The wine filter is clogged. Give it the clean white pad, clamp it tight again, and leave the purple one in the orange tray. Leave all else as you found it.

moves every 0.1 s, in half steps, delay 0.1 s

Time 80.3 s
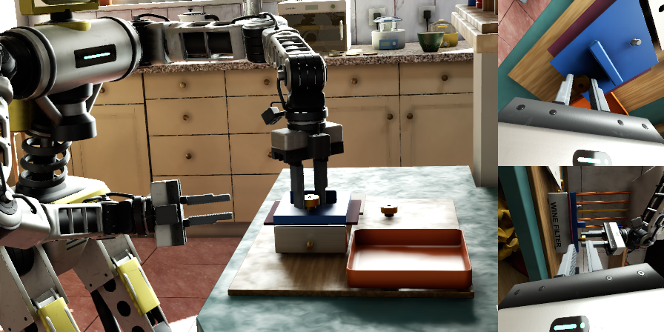C514 R488599592600495500495402520020e402580530 L521598581500600500583500556030e508534651

L501494499500394500500
L501494499500392500500
L501494499499392499500
L500498500499394499500
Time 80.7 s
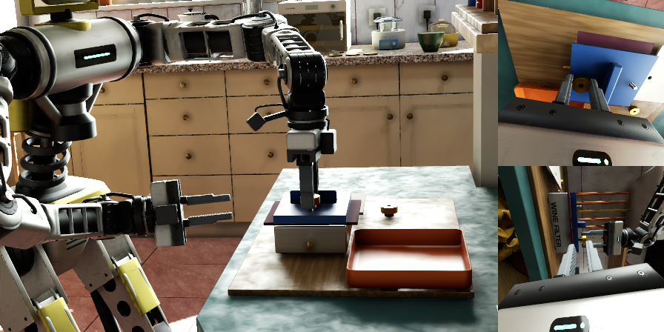C514 R488599592600495500495402520020e402580530 L521597581500600500517500599030e508534651

L500502500500400500500
L500502500501438501500
L500500500500478500500
hold
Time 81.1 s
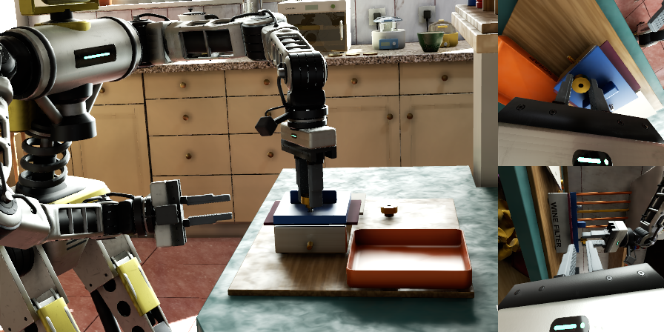C514 R488599592600495500495402520020e402580530 L521597581500600500460500592030e508533651

hold
L500482500501504501500
L503462503501510501500
L519456515500530500500
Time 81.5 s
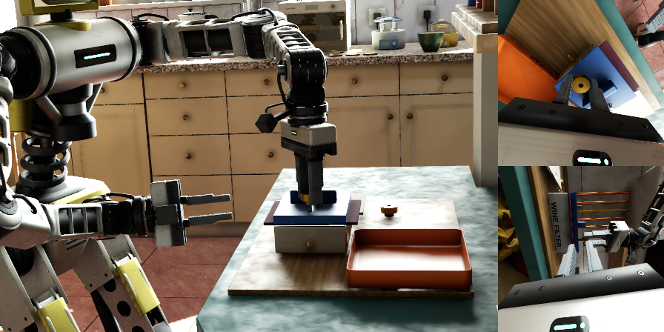C514 R488599592600495500495402520020e402580530 L521595581499600500462500592030e508532651

L536462532500554500500
L557476550500574500500
L572490561500588500500
L582498571500592500500
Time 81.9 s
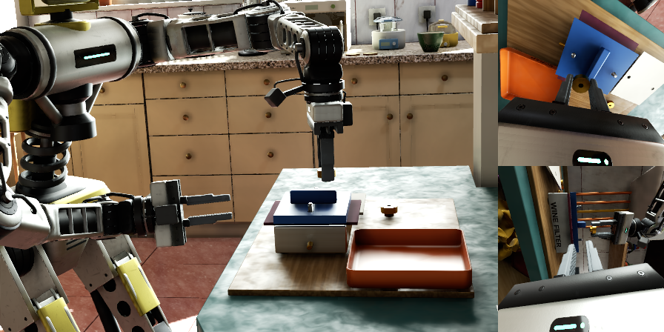C514 R488599592600495500495402520020e402580530 L531588589500600500505500600030e510529657

L588500573500592500500
L586504572500594500500
L578514567500594500500
L562538554501596499500
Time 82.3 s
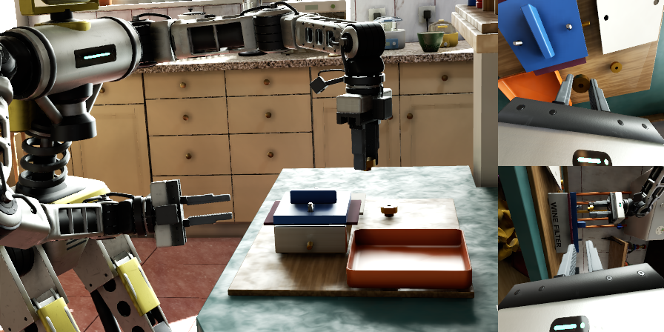C514 R488599592600495500495402520020e402580530 L550589604499600500568500573030e514530666

L547560540500596497500
L527582521499592499500
L510592507500584500500
L501582501500568500500
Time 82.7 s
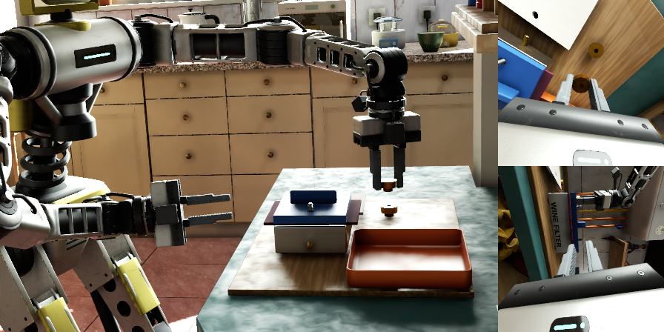C514 R488599592600495500495402520020e402580530 L558604612500600500599500512030e514538668

L500560500500548500500
L500540500500526500500
L499526499
L500514500
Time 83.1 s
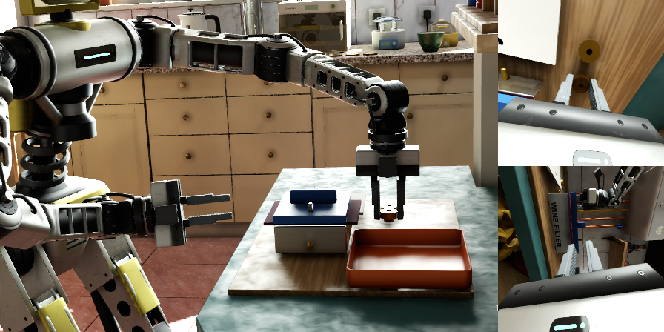C514 R488599592600495500495402520020e402580530 L558616612500600500598500482030e513545665

hold
L500502500
hold
L500502500500500500512
hold
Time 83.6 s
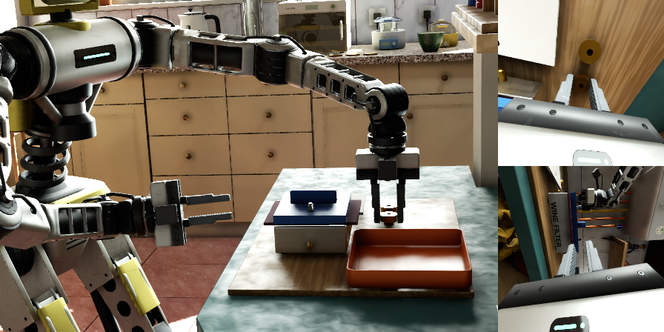C514 R488599592600495500495402520020e402580530 L558617612500600500598500482030e513546665

hold
hold
L500496500
L500480500
L500460500500504500500
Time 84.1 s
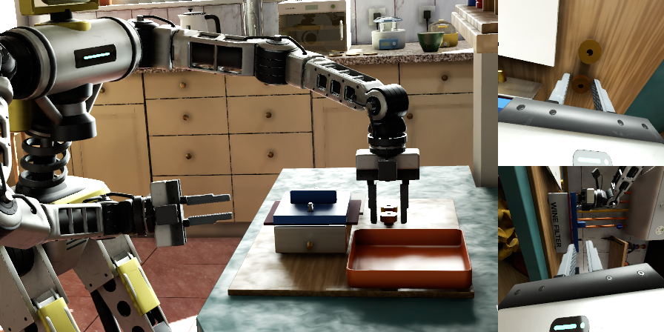C514 R488599592600495500495402520020e402580530 L558617612500600500598500482042e513546665

L500436500500524500500
L497420497500550500500
L489408492500572500500
L473406485500584500500
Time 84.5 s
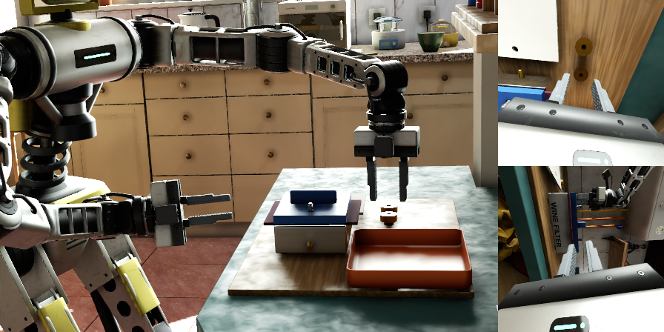C514 R488599592600495500495402520020e402580530 L558604611500600500593500464042e514539668

L446428473500592500500
L422460460501594501500
L406484451501590501500e498486493
L400496445499584501500e497490486
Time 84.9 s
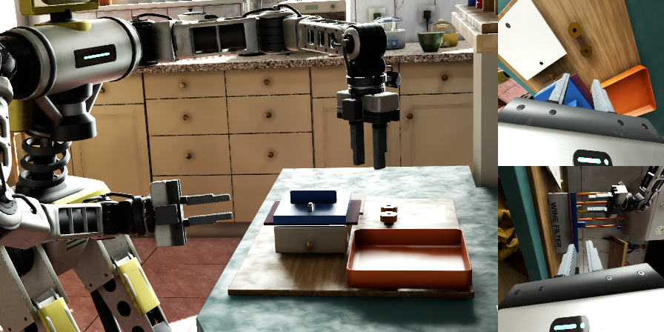C514 R488599592600495500495402520020e402580530 L547589606501600500550500413042e515532670

L404502449499578501500e495494479
L419506458501572501500
L449518473501548501500
L476528488500520500500
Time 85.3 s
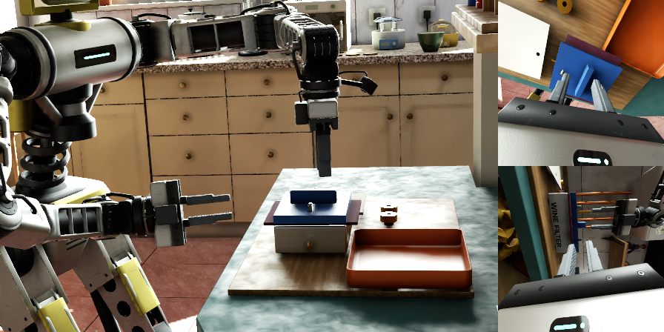C514 R488599592600495500495402520020e402580530 L526588595500600500491500400042e514530666

L493520496
L499506499499500501500
hold
L501500501500500500500
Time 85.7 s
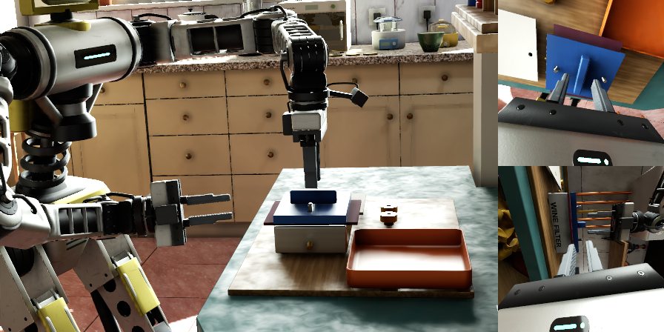C514 R488599592600495500495402520020e402580530 L523592594500600500482500402042e513532665

L500502500
L500516500
L500530500
L500534500
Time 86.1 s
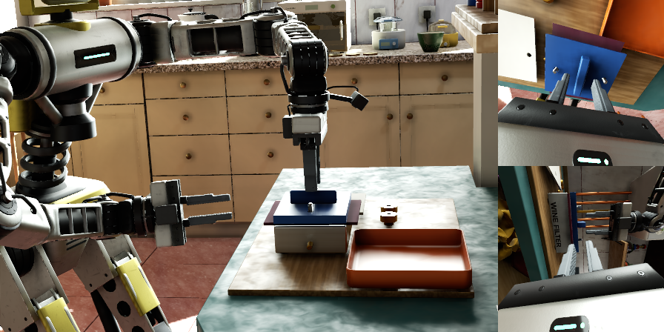C514 R488599592600495500495402520020e402580530 L523596594500600500482500402042e513534665

L500530500
L500518500
hold
hold
